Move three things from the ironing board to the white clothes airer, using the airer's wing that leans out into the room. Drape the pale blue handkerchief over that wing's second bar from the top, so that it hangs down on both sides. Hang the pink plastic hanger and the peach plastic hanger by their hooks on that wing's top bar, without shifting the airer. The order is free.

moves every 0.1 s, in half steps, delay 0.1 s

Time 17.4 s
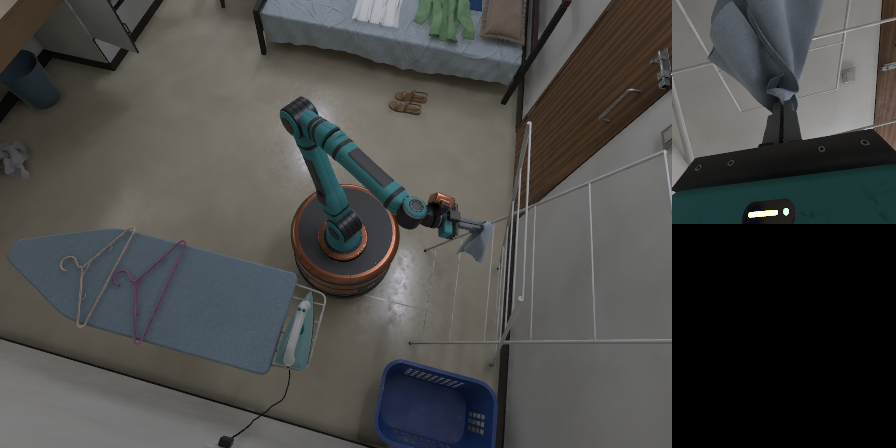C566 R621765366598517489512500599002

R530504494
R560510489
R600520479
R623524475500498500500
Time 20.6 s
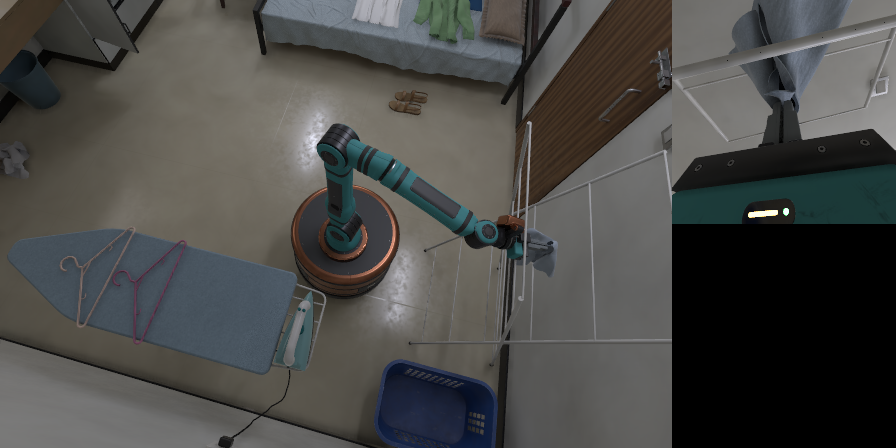C566 R675776353598518489511500599002

R404504525
R405508527
R412520526499500499500
R423536522
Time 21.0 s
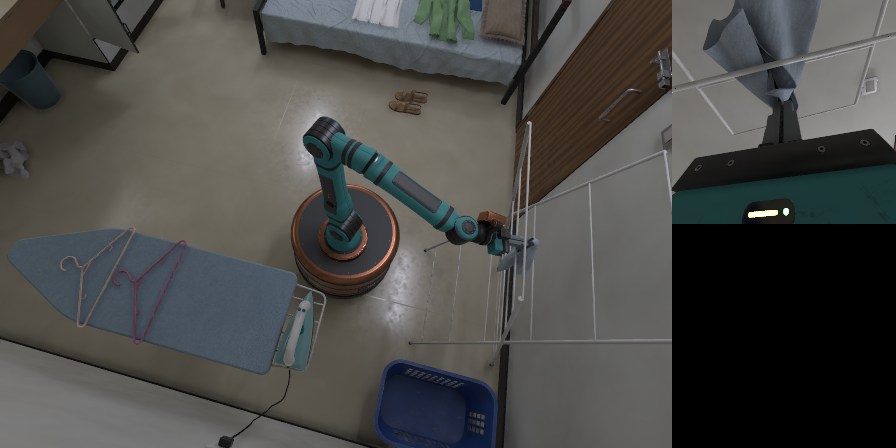C566 R662776356598518489511500599002

R438554518
R454566515
R470574511
R480576508
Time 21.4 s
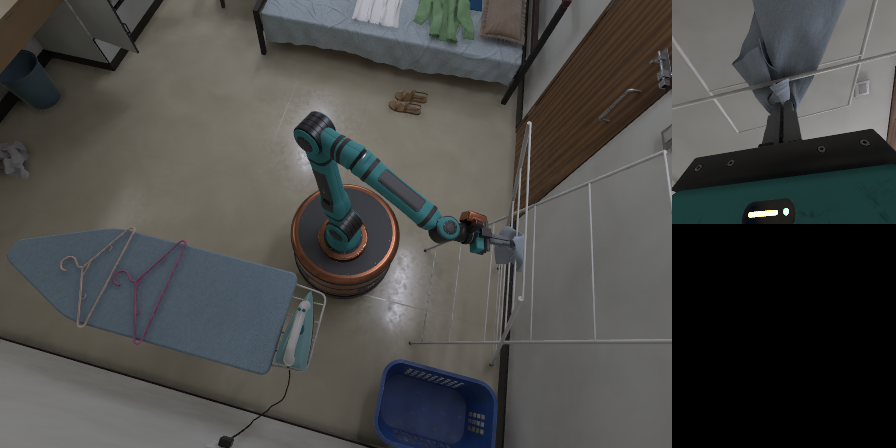C566 R650785360598517489511500599002

R490576504
R499576501
R507574499
R513572499
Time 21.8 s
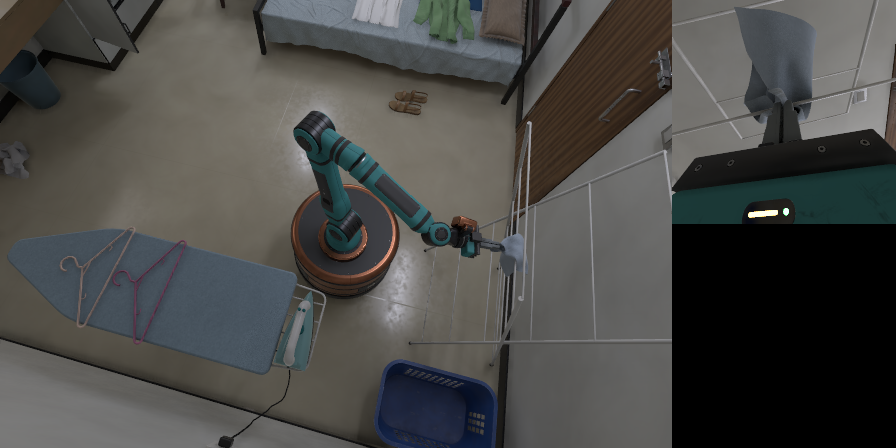C566 R649797360598517489511500599002

R516570499
R516568499
R516566499
R513558499
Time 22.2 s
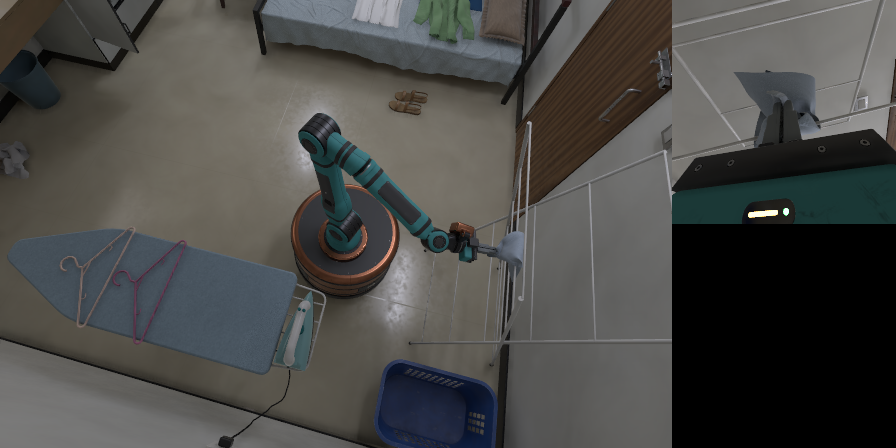C566 R651807359598517489511500599002

R510540499
R504520502
hold
R500500503
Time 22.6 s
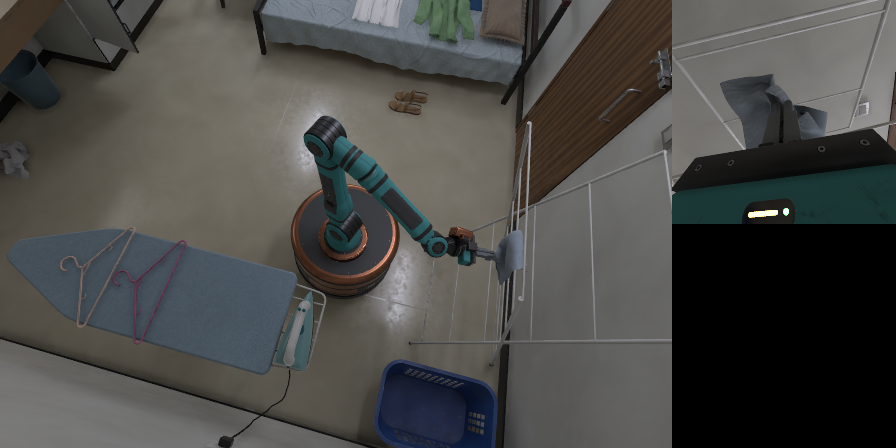C566 R653815359598518489511500599002

hold
hold
hold
hold
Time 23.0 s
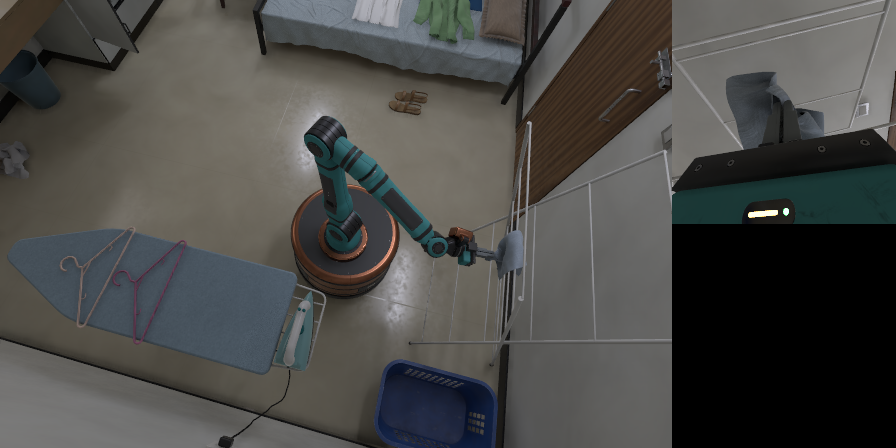C566 R653815359598518489511500599002

R498496504
hold
hold
hold
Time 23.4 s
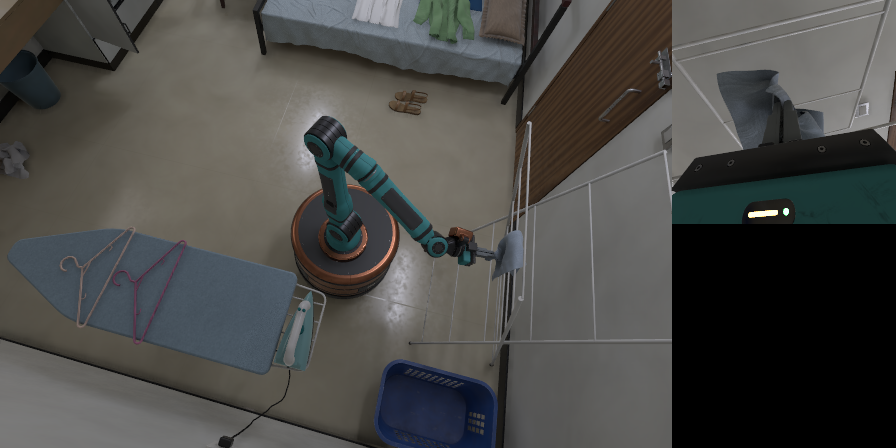C566 R653815359598518489511500599002

hold
hold
hold
hold
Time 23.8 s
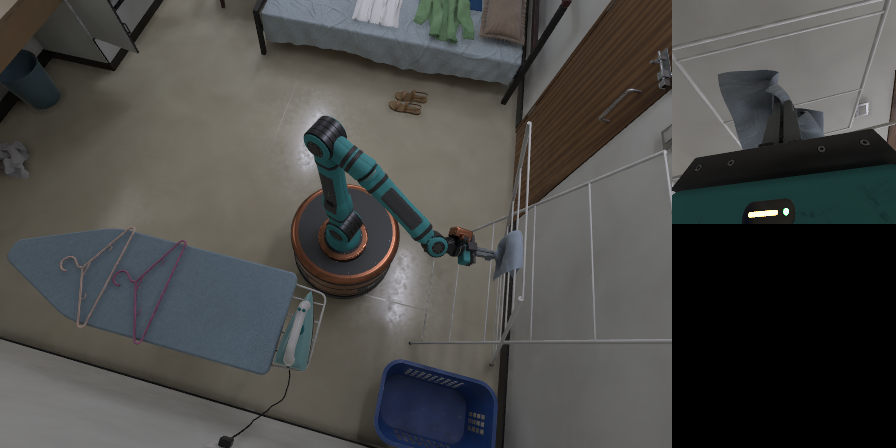C566 R653815359598518489511500599002

hold
hold
hold
hold
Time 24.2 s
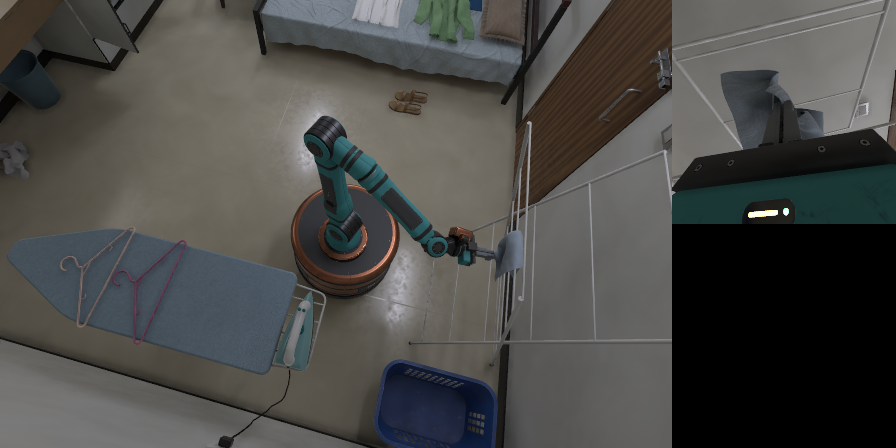C566 R653815359598518489511500599002

hold
hold
hold
hold
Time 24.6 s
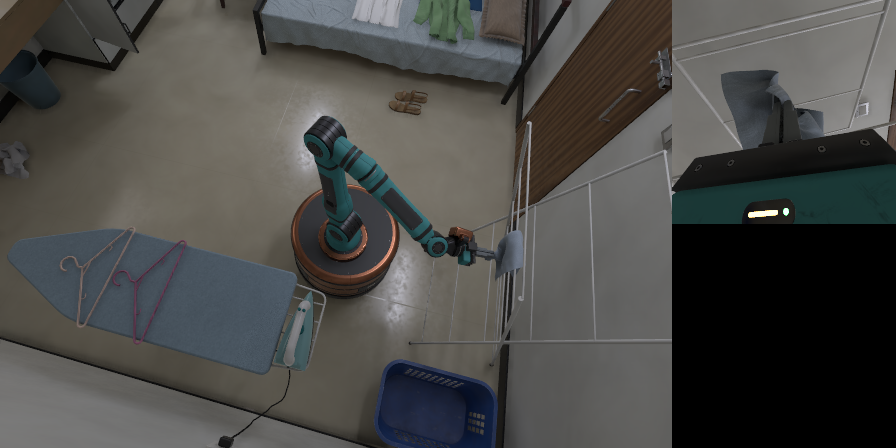C566 R653815359598518489511500599002

hold
hold
hold
hold
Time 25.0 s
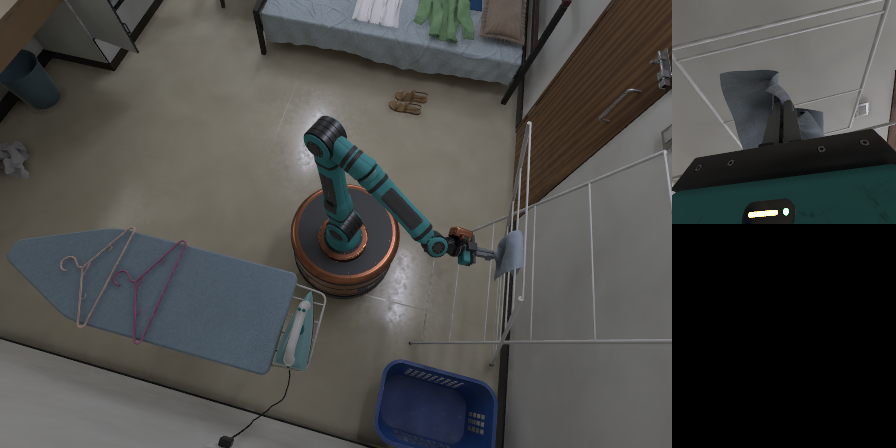C566 R653815359598518489511500599002

hold
hold
hold
hold
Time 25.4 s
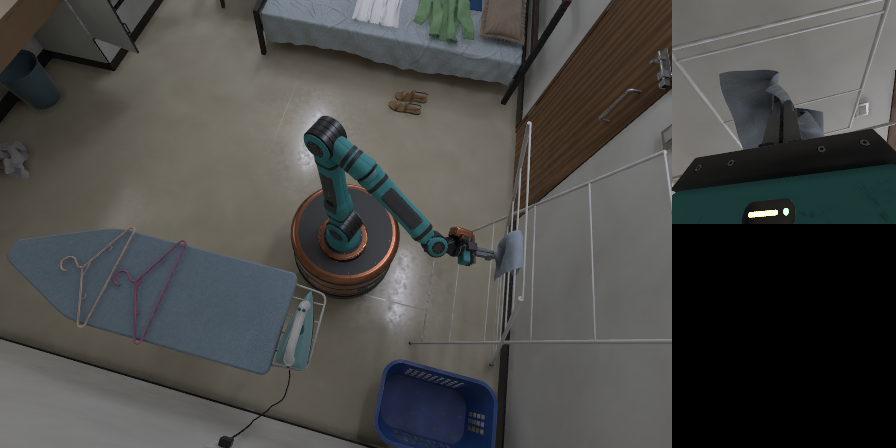C566 R653815359598518489511500599002

hold
hold
hold
R483486508500500497500
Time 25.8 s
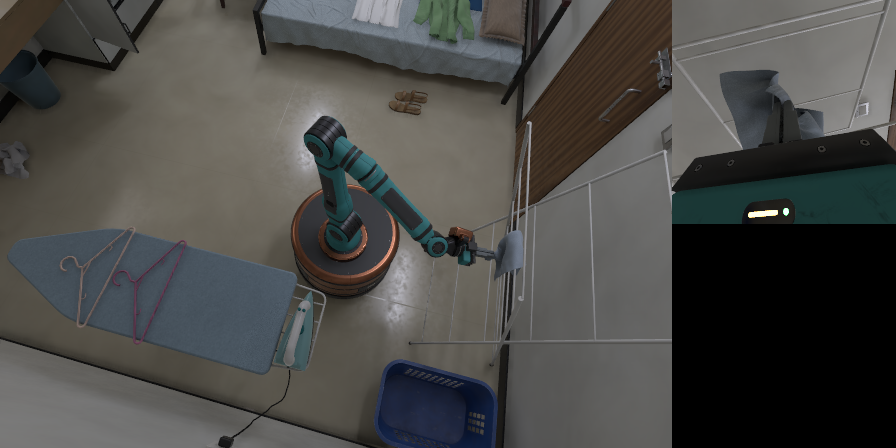C566 R653815359598518489511500599002

R467472511500500494500
R454458515499500490500
R450452516499500490500
R453448513499500490500
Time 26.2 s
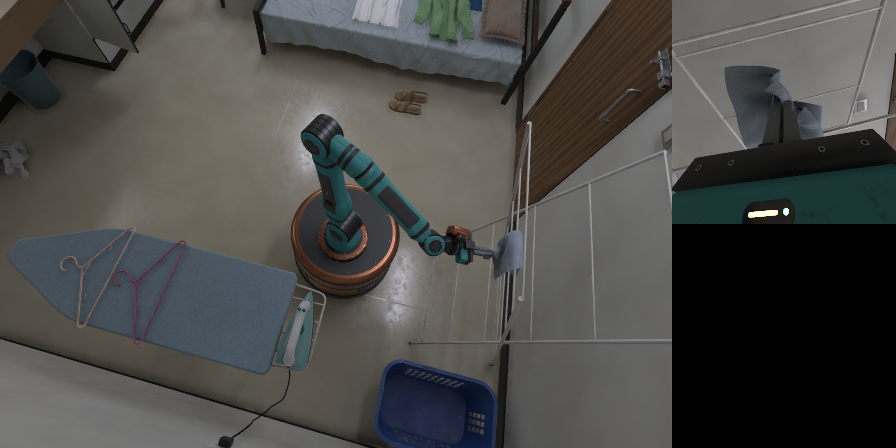C566 R648811361598514489511500599002

R457446512499500490500
R463446512499500490500
R470452511498500491500
R480466508
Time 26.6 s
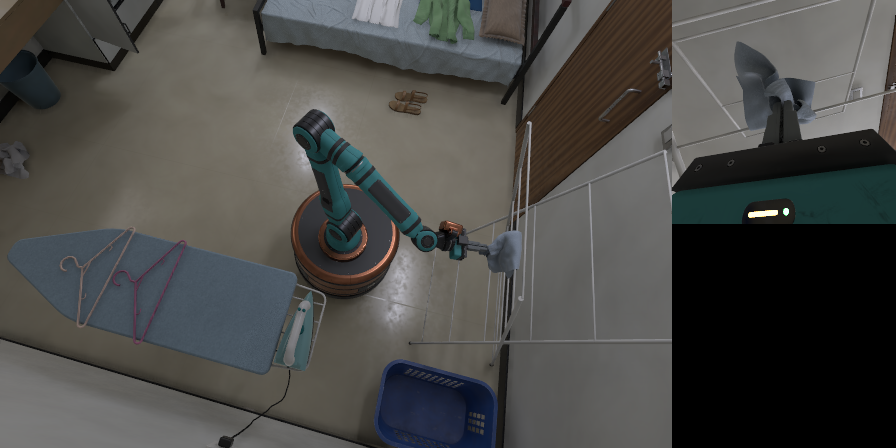C566 R641803362599509489511500599002

hold
hold
hold
hold
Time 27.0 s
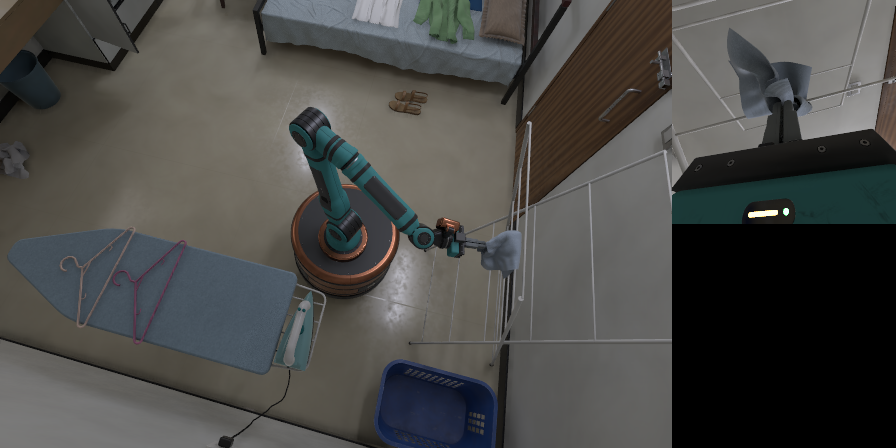C566 R639800363599507489511500599002

hold
hold
hold
hold
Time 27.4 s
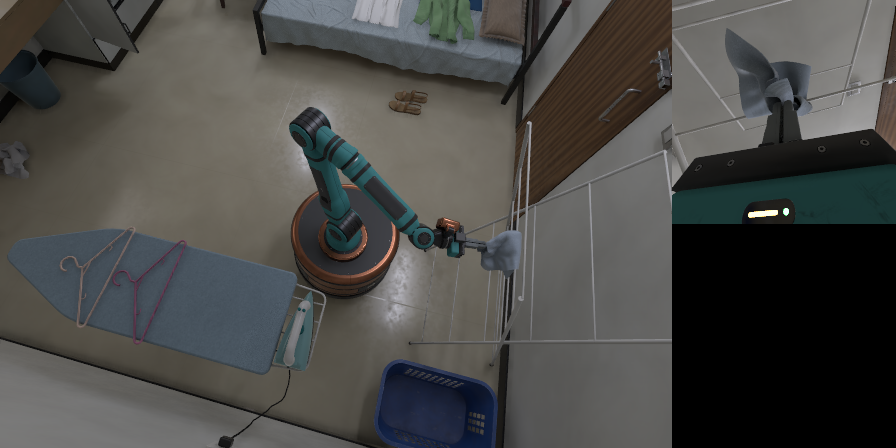C566 R639800363599507489511500599002

R506472500500498503500
R510446499501498504500
R519414497502500509500
R524400494501500510500
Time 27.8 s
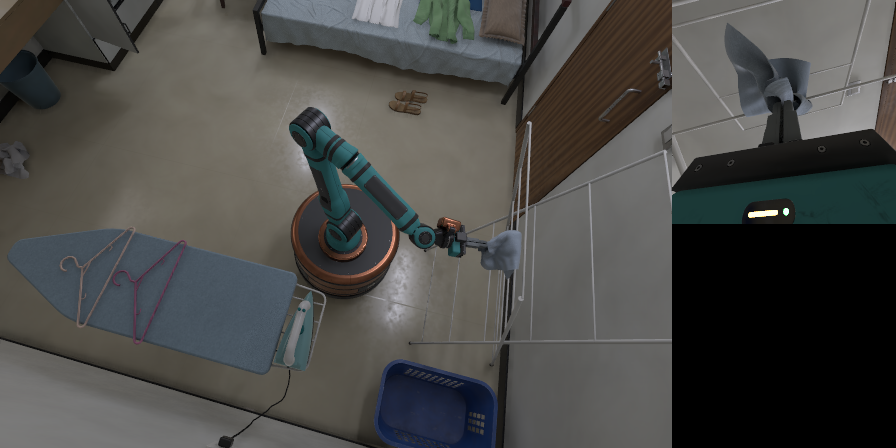C566 R640796362599509489511500599002

R539394492499500511500
R553400487501500510500
R573414482500500508500
R589432479501500507500
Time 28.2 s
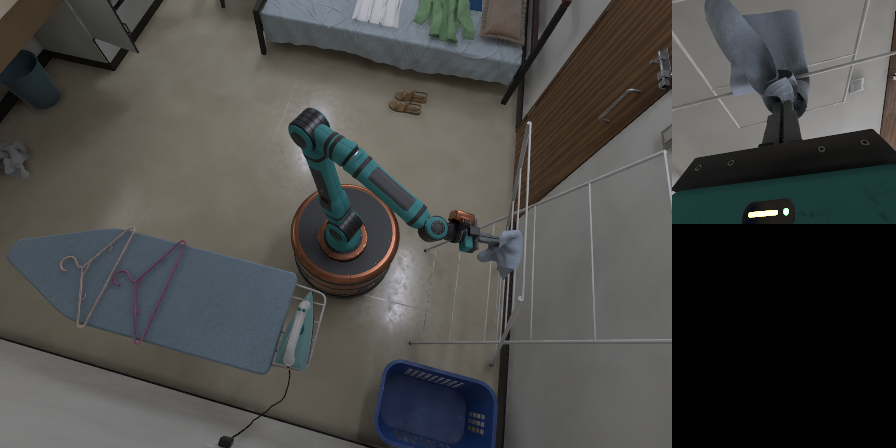C566 R645782361598515489511500599002

R600454476
R609476474
R614494474500500500500
R614504474500500500500
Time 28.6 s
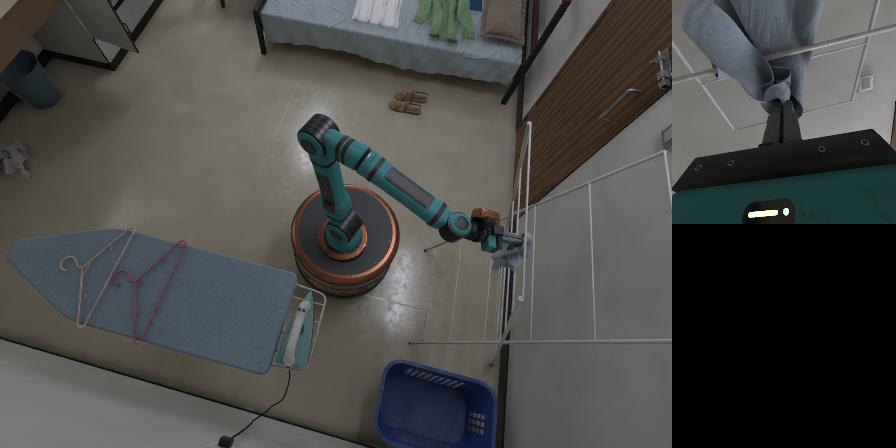C566 R660773357598518489511500599002

R613506476
R606502477
R591484482
R574466484
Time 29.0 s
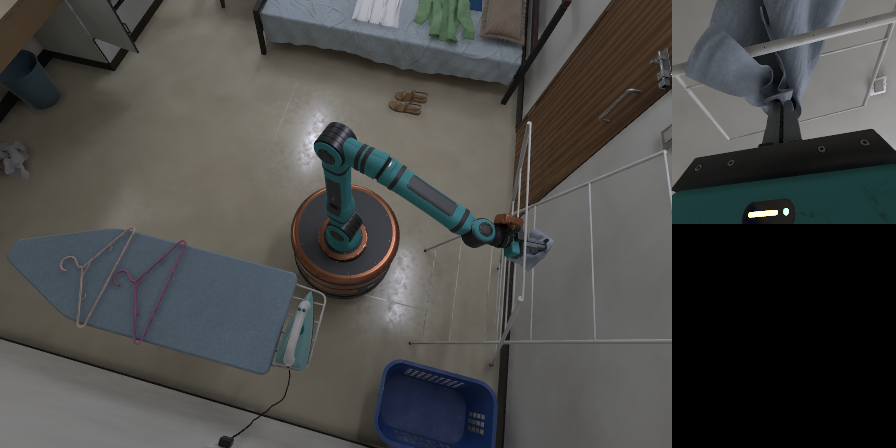C566 R680774352598519489511500599002

R559448487497500494500
R553444490499500493500
R554448488499500490500
R561456487498500489500
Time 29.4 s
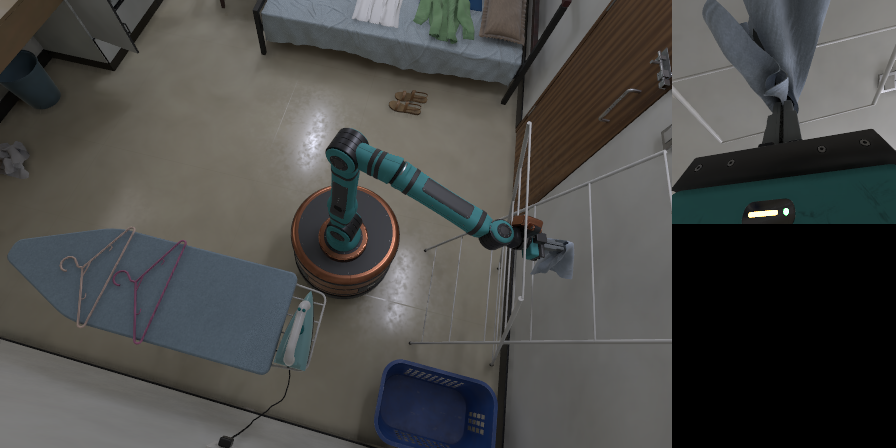C566 R689768350598517489511500599002

R567462485497500484500
R570466485497500481500
R567468485498500477500
R563466486498500474500
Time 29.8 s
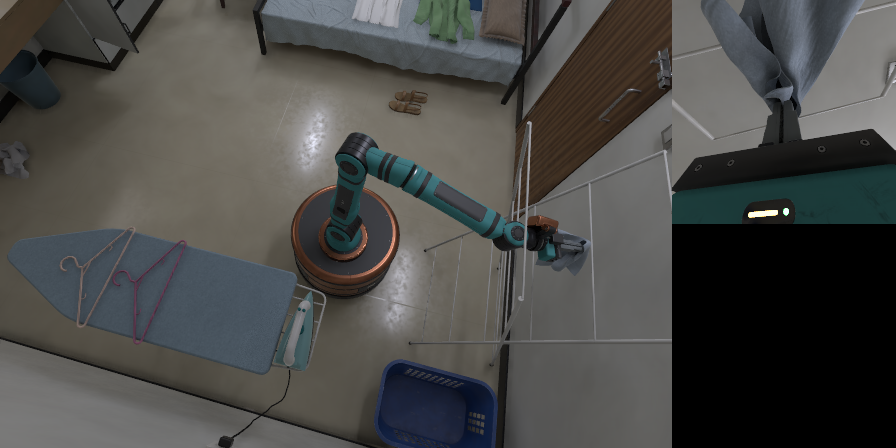C566 R701762347599509489511500599002

R559464487497500473500
R554462488497500473500
R547464490496500474500
R540468491497500476500
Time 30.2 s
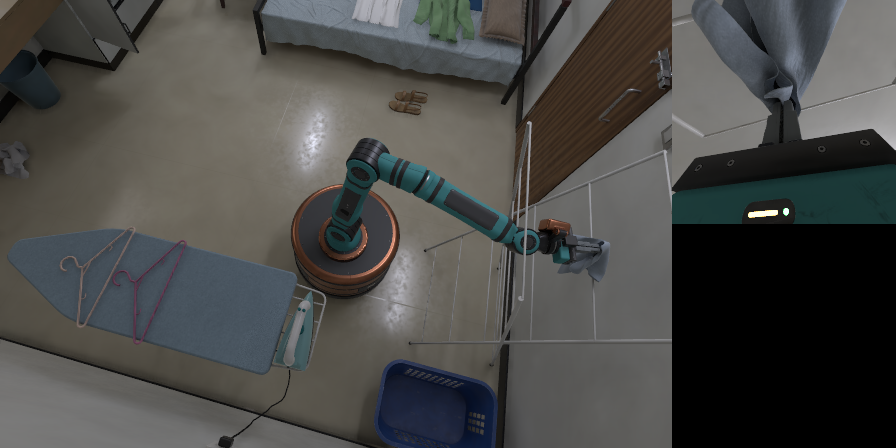C566 R711757344599495489511500599002

R526474496
hold
hold
hold
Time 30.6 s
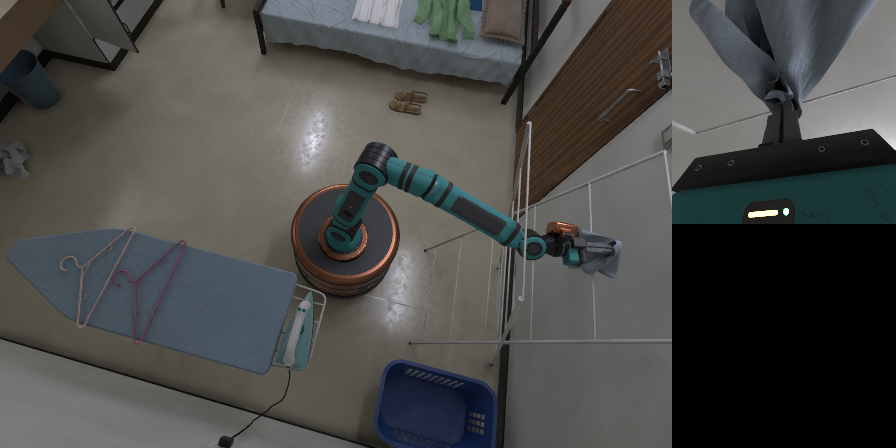C566 R715754343598487489511500599002

hold
hold
hold
hold
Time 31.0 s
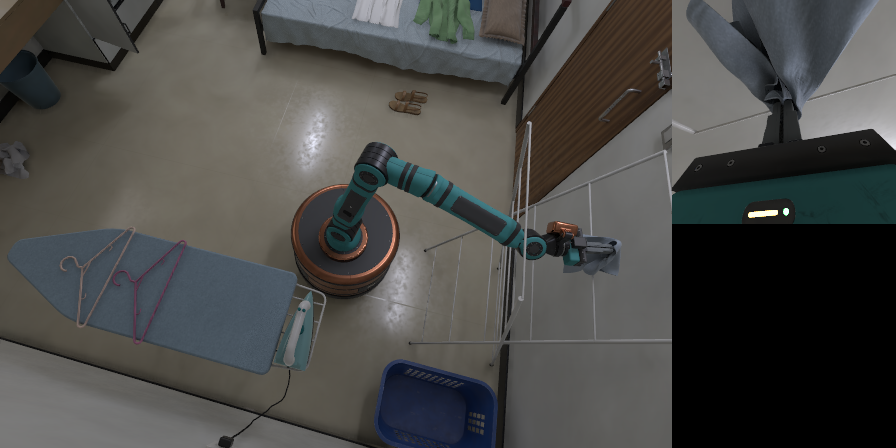C566 R715753343598486489511500599002

R497496506
hold
hold
R483506508501500507500
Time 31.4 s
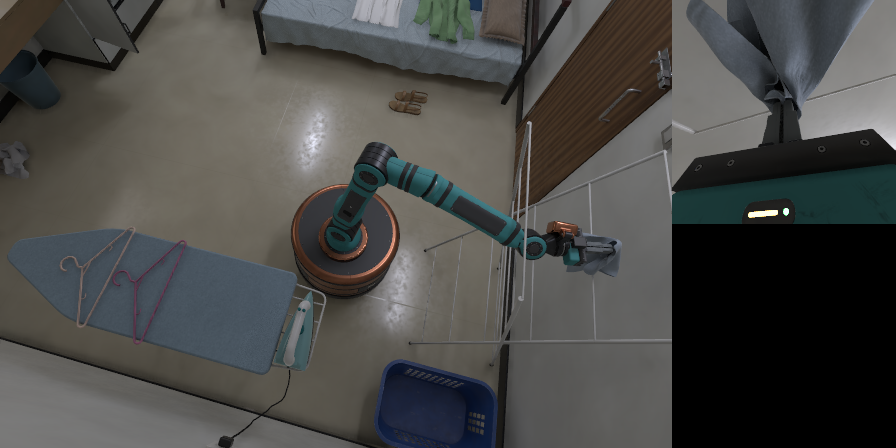C566 R715753343598487489511500599002

R467518511501500516500
R450526513502500523500
R441530516502500526500
R440532517503498527500
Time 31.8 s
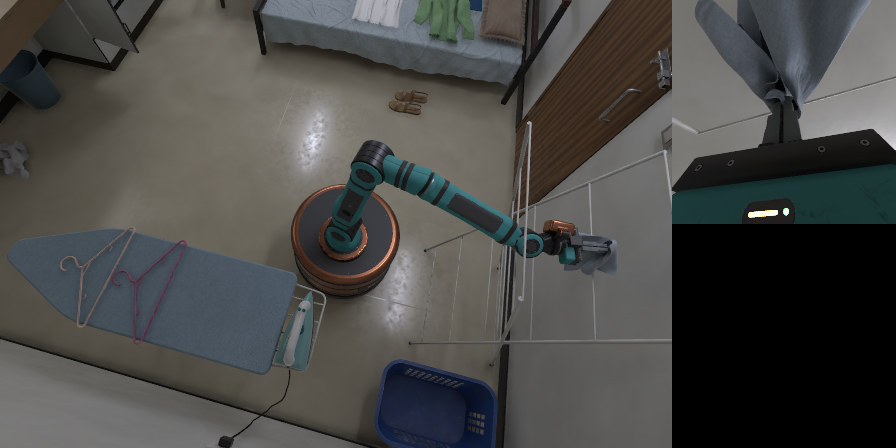C566 R711756344599492489511500599002

R435530518503500527500
R430528521503500524500
R425524522502500523500
R425528522501500518500
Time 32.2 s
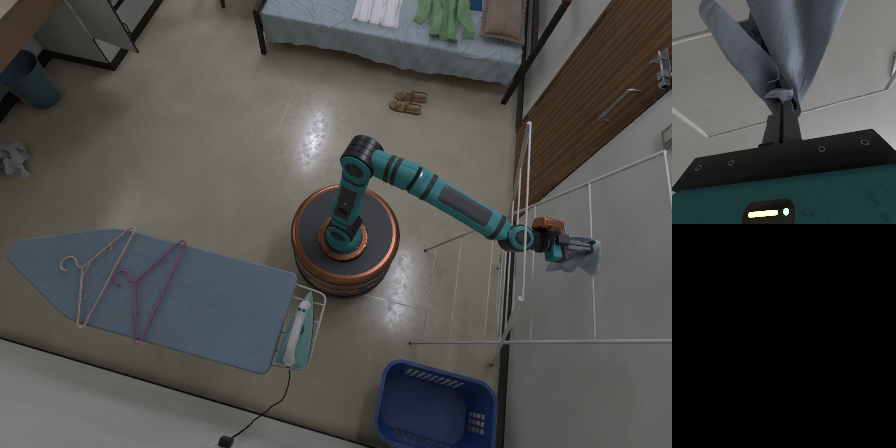C566 R702761347599507489511500599002

R428534519501500516500
R435546518502500511500
R441552516502500509500
R440552517501500507500
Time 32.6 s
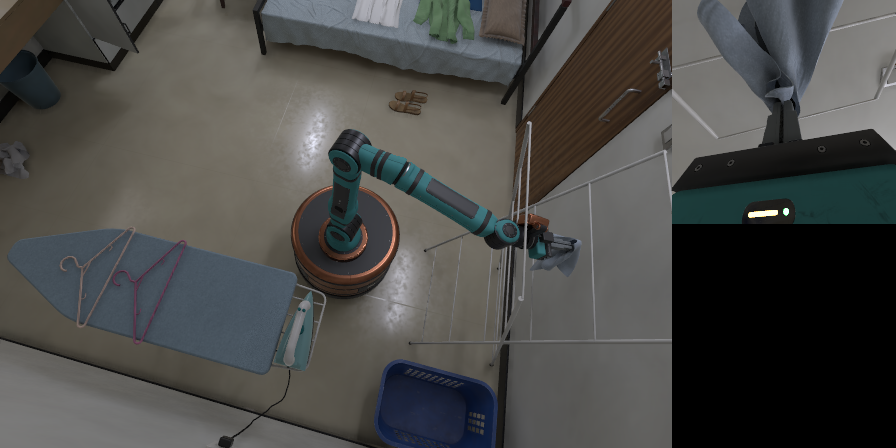C566 R690766350598515489511500599002

R435546518
R423532522
R412518526
R407508525
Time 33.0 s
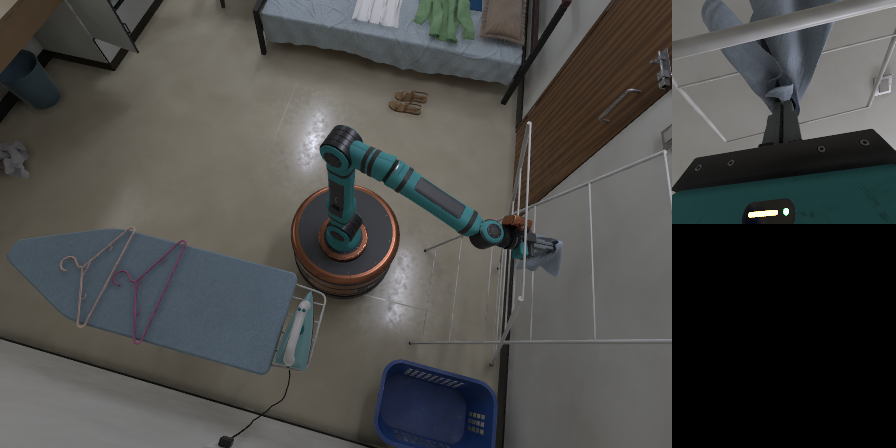C566 R679775352598518489511500599002

R404504528
R405504527500498500500
R405508527
R411518524
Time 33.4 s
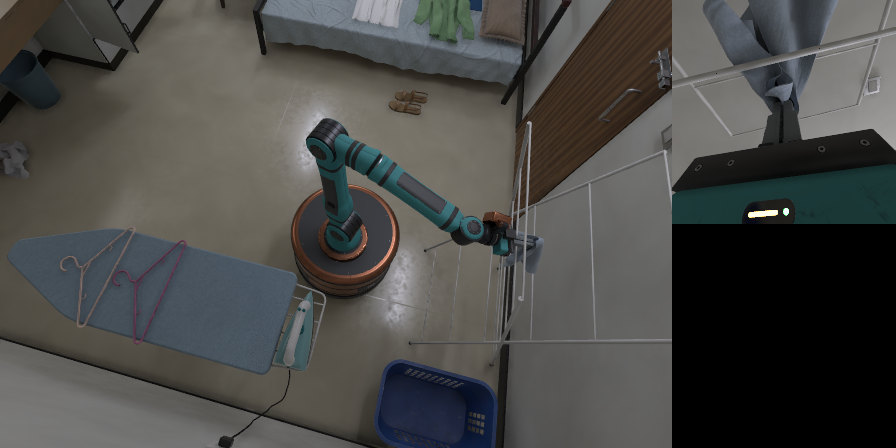C566 R666776356598518489511500599002

R418534523499500499500
R434550520
R448564515
R467574511500500500500
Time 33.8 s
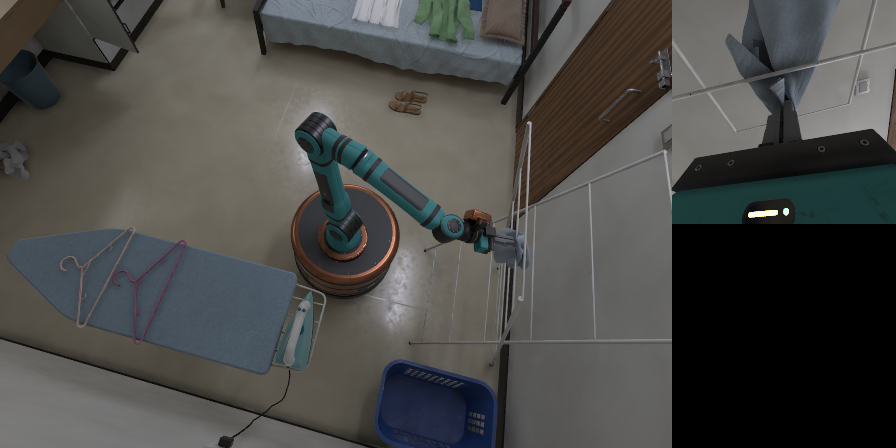C566 R651781360598517489511500599002

R480578508
R491578505
R499578501
R506574500
